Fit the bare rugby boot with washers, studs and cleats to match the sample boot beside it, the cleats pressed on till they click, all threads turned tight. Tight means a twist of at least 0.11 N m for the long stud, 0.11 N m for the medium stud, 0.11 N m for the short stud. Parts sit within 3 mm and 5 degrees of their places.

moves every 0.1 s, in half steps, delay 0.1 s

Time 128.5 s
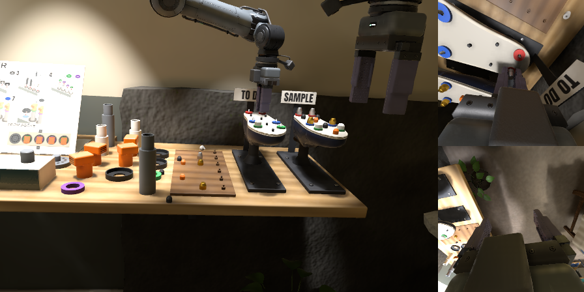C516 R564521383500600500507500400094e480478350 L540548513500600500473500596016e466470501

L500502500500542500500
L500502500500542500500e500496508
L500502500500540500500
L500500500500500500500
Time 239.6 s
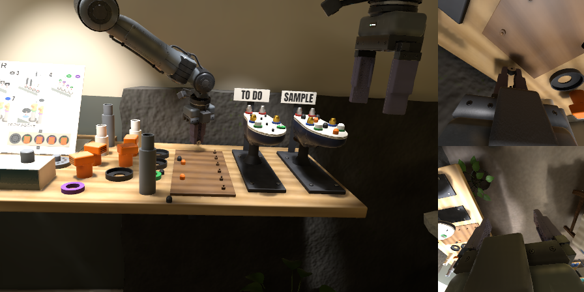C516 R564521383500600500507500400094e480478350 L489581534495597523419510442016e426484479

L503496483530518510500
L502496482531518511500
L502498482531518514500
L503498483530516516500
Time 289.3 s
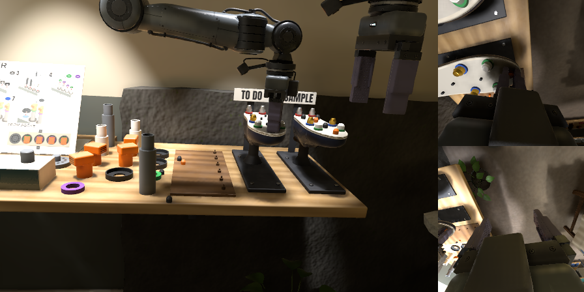C516 R564521383500600500507500400094e480478350 L539549455500600500469499405013e449486459

hold
L500498500
L500486500
L497474497
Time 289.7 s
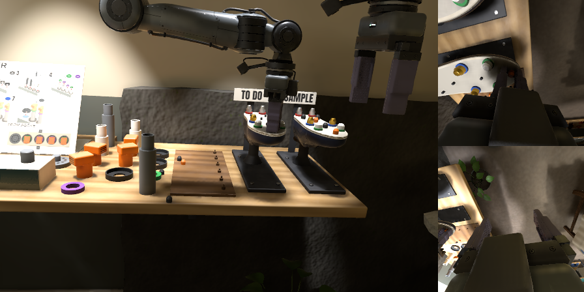C516 R564521383500600500507500400094e480478350 L539549456500600500469499405020e449486459

L486462494
L469458489
L445480479500498500500
L425510470500496500503
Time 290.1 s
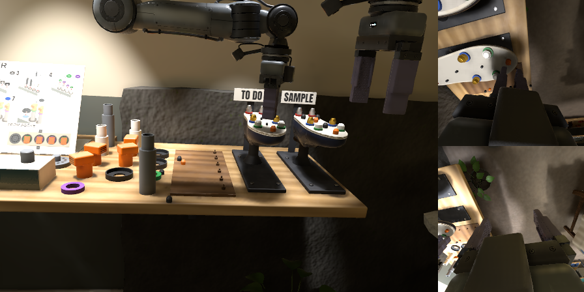C516 R564521383500600500507500400094e480478350 L534541454500600500469500405020e445486460

L415532466500496500500
L417544467500496500500
L420552467500494500500
L421556469500494500500
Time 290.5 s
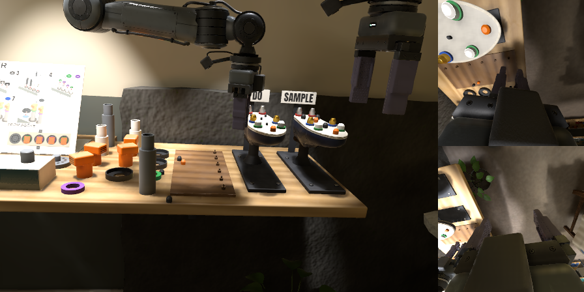C516 R564521383500600500507500400094e480478350 L516548446500600500473500404023e429486462

L420556470499494501500
L421556469499494501500
L422558470500494500500
L424558471500496500500
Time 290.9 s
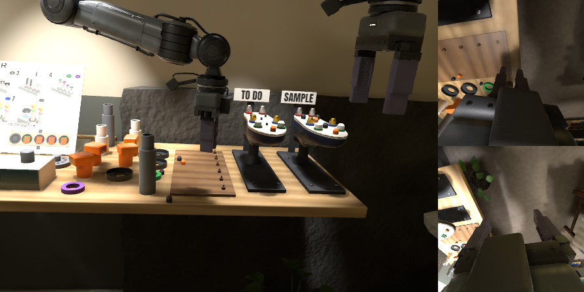C516 R564521383500600500507500400094e480478350 L498561440500600500478499403023e415484463

L427556471500496500500e460488491
L434556473500496500500
L451552479
L468546487500498500500
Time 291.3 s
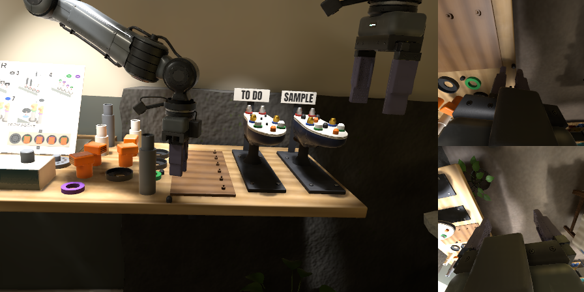C516 R564521383500600500507500400094e480478350 L482574434499600500480500402023e407481462

L486534494
L496522499
L500510500
hold
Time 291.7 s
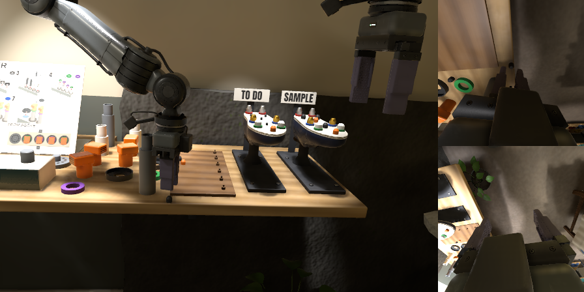C516 R564521383500600500507500400094e480478350 L479581433500600500481500402023e406481460

hold
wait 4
L500508500
L501518499
L501526499
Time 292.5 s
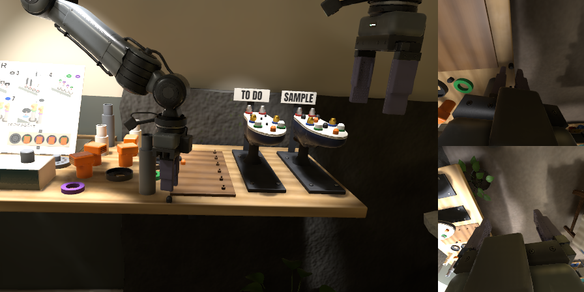C516 R564521383500600500507500400094e480478350 L479581433500600500481500402023e406481459

L500528500501498499500
L499522501
L500516500
L503512500
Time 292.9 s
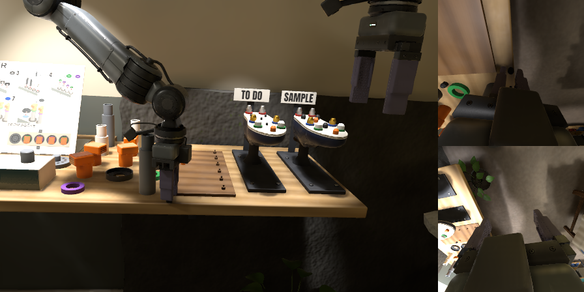C516 R564521383500600500507500400094e480478350 L479587432500600500482500402023e409482458

L501508501
hold
hold
L499500499500500500477
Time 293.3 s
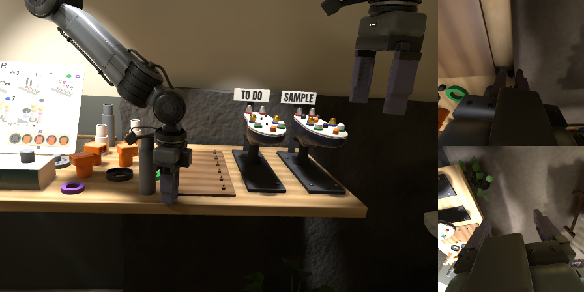C516 R564521383500600500507500400094e480478350 L480589433500600500482500402023e410482457

hold
hold
hold
hold
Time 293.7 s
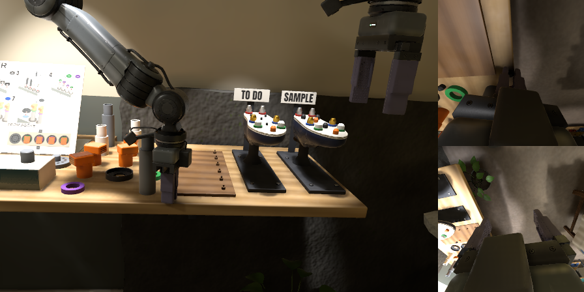C516 R564521383500600500507500400094e480478350 L480589432500600500482500402013e410482457

hold
L501486501
L506470503
L521452516
L538436530
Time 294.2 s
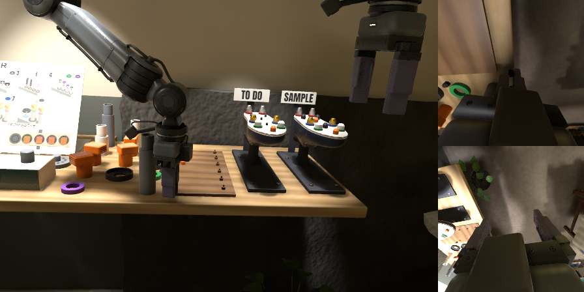C516 R564521383500600500507500400094e480478350 L480584433500600500482500402012e408482458

L551430543
L558430547
L563432550
L566434550
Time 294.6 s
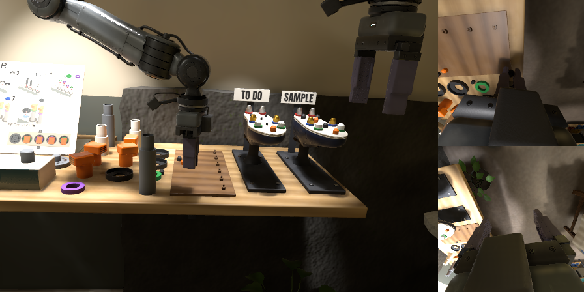C516 R564521383500600500507500400094e480478350 L492569442500600500482500402012e409482462

L563436550499500501500
L563436550
L565438551
L568438551
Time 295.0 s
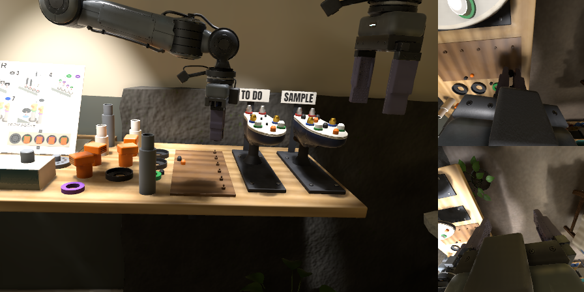C516 R564521383500600500507500400094e480478350 L507554454500600499482499402012e416484460

L570442551
L575450550
L578462547
L579474546
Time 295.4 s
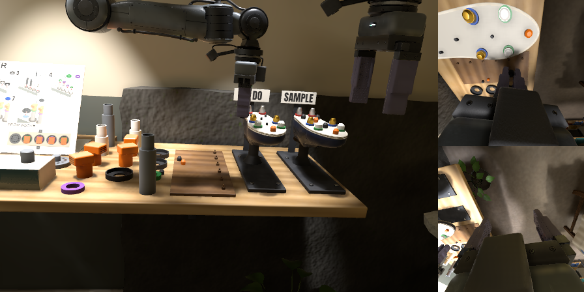C516 R564521383500600500507500400094e480478350 L523542465500600499482499402012e430486460

L571490537
L555502527
L531510514
L513514507
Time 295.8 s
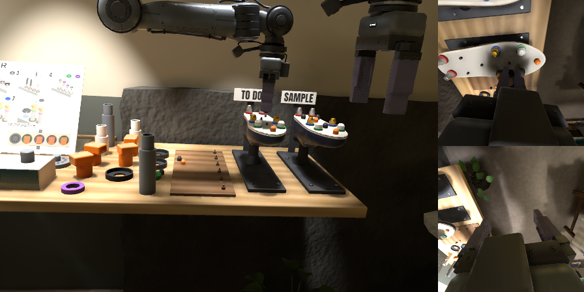C516 R564521383500600500507500400094e480478350 L537540472499600499482499402012e446486461

L501512501
L500504500
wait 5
L500502500
L500506500501502499500
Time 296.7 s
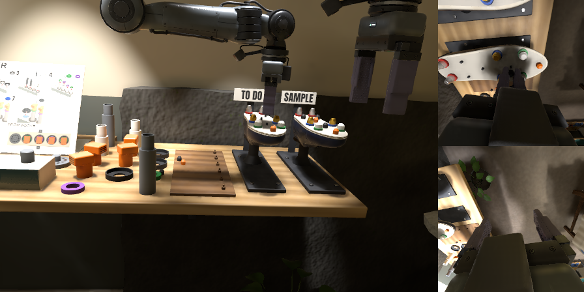C516 R564521383500600500507500400094e480478350 L538542472500600500482500402012e448486461

L500508500
L500510500
L500510500
L500508500
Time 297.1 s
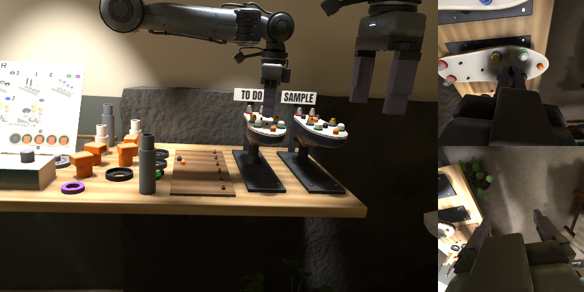C516 R564521383500600500507500400094e480478350 L538543472500600500481500402012e448486462

L500508500
L500510500
L501510499
L500510500
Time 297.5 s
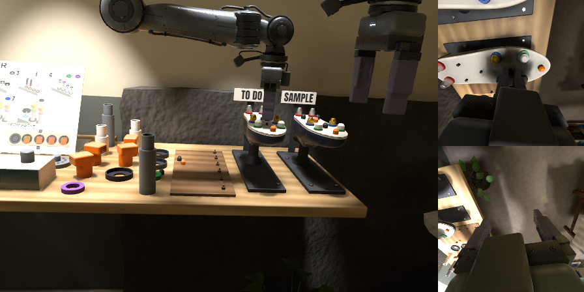C516 R564521383500600500507500400094e480478350 L538546472500600500481500402012e448486461

L500508500
L500508500
L500508500
L500504500
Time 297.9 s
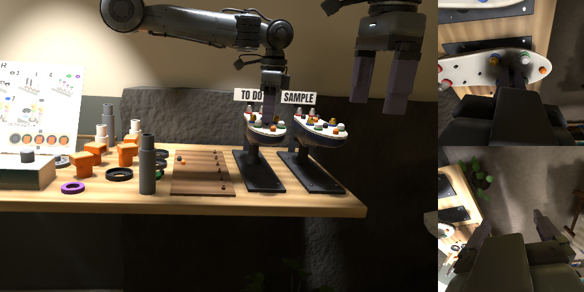C516 R564521383500600500507500400094e480478350 L538548472500600500481500402012e448486461

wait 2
L500504500
L500508500
L500512500
L500516500
L500520500
L500522500
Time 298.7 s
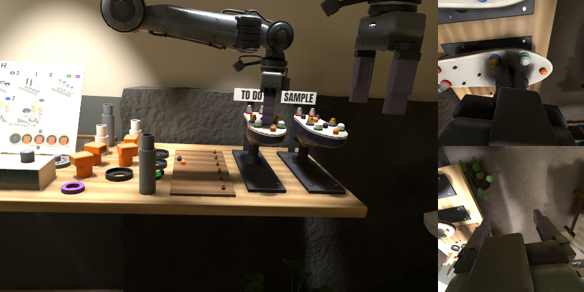C516 R564521383500600500507500400094e480478350 L538548472500600500481500402012e448486461

L500524500
L500522500
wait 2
L500514500
L500510500
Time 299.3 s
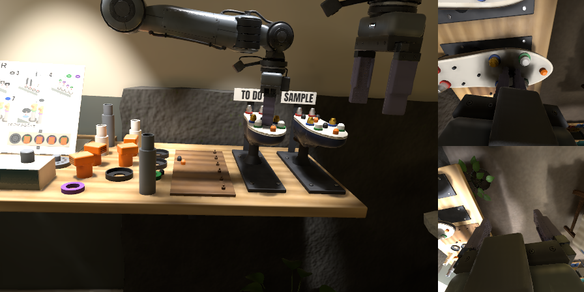C516 R564522383500600500507500400094e480478350 L538549472500600500481500402013e448486461

L500504500
L500498500
hold
hold
hold
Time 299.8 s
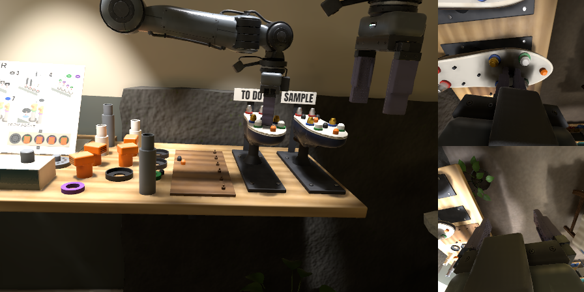C516 R564521383500600500507500400094e480478350 L538549472501600500481500402013e448486461

hold
hold
hold
L500500500500500500510
L500500500500500500507
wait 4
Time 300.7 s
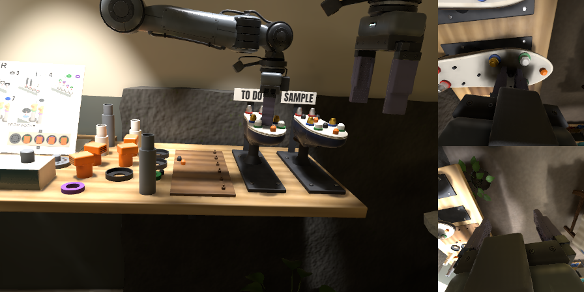C516 R564521383500600500507500400094e480478350 L538549472501600500481500402020e448486461

L500498500
L500488500
L499474501
L490454504
L479444507499500501503
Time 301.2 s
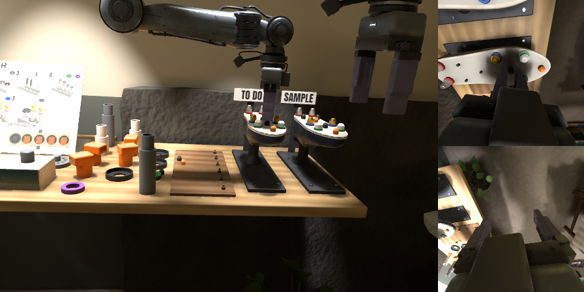C516 R564521383500600500507500400094e480478350 L537544473501600500481500402020e448486461

L456464515499502501500
L436494524500504500500
L421526528500504500500
L418544528500504500500
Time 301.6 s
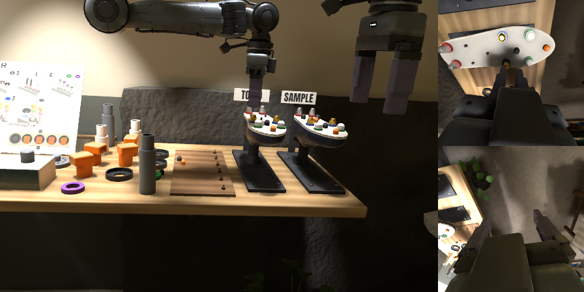C516 R564521383500600500507500400094e480478350 L526539477501600500479500402023e439487461

L419554529500506500500
L421558531500506500500
L422560529501506501500
L424562528501506501500
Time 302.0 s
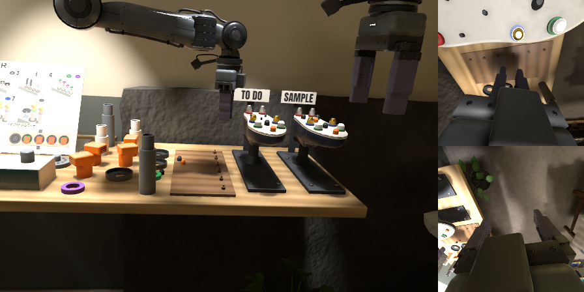C516 R564521383500600500507500400094e480478350 L508551483501600500475500403023e424486455

L424562528500504500500
L425562527500504500500
L429562525500506500500
L436560524
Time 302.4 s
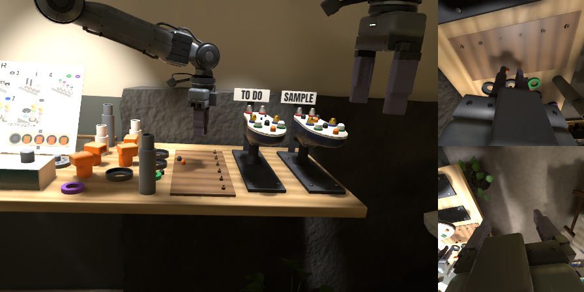C516 R564521383500600500507500400094e480478350 L492565490500600500471500404023e416484450

L450554518500502500500
L466548511500502500500e499500499
L483534506e504502501
L496522501e506502506
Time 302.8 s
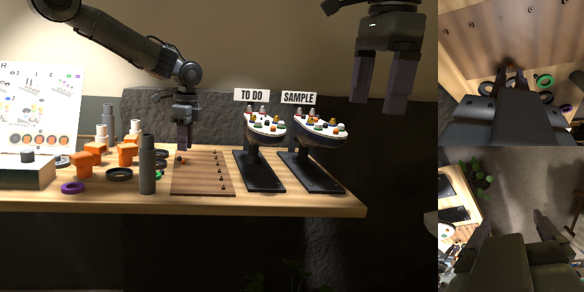C516 R564521383500600500507500400094e480478350 L482577493500600499470499405023e413483448

L501510501e503500506
Le500500503
hold
hold
hold
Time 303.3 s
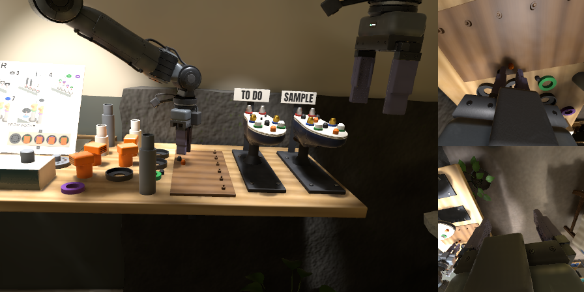C516 R564521383500600500507500400094e480478350 L482579493500600499469500405023e414483449

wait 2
L500510500
L500520500501502501500
L500524500
L501526501
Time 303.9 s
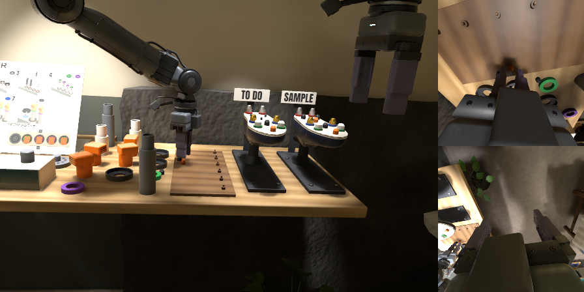C516 R564521383500600500507500400094e480478350 L482582493500600500469500405023e414483450

L500524500
L499518499
L500512500
L500506500
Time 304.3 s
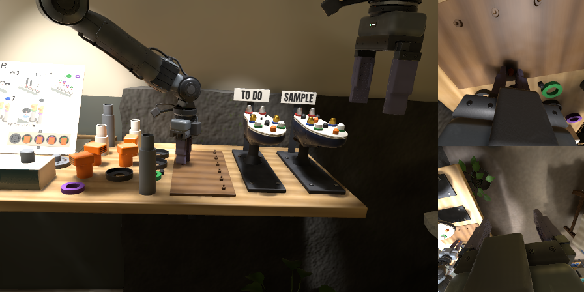C516 R564521383500600500507500400094e480478350 L482586493500600500469500405023e416484452

hold
hold
L500500500500500500477
hold
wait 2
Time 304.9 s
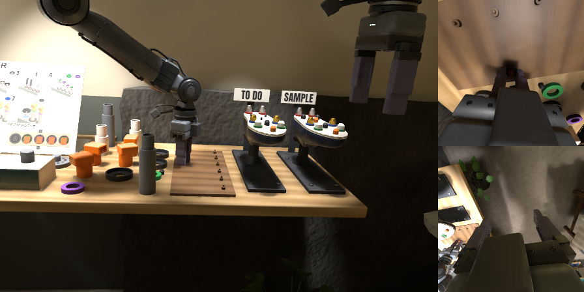C516 R564521383500600500507500400094e480478350 L482587493500600500469500405023e416484453

hold
hold
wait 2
L501488501
L506472500
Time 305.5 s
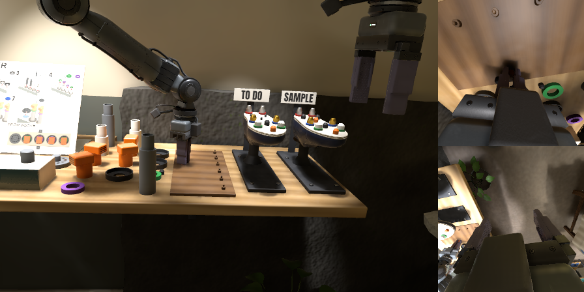C516 R564521383500600500507500400094e480478350 L482587493500600500469500405013e416484453

L521452499
L541438496
L559430497
L569430496
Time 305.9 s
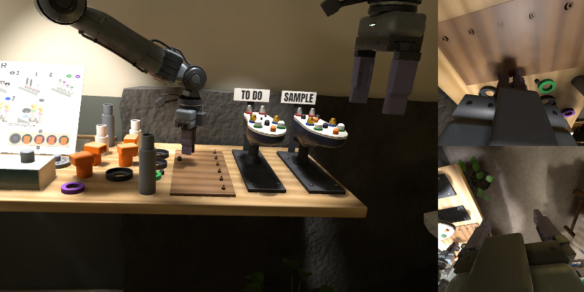C516 R564521383500600500507500400094e480478350 L487577493500600500469500405013e416484451

L575430496
L576432498
L576432498
L575434496
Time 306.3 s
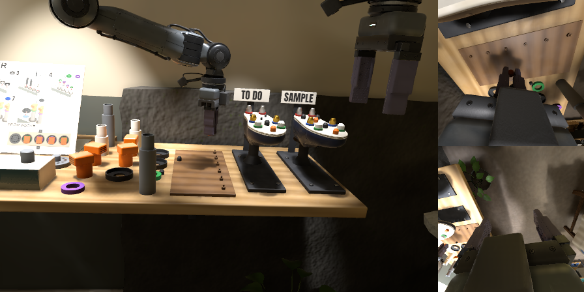C516 R564521383500600500507500400094e480478350 L503561492500600500469500405013e423485455

L576434498
L578436496
L579444495
L578456496
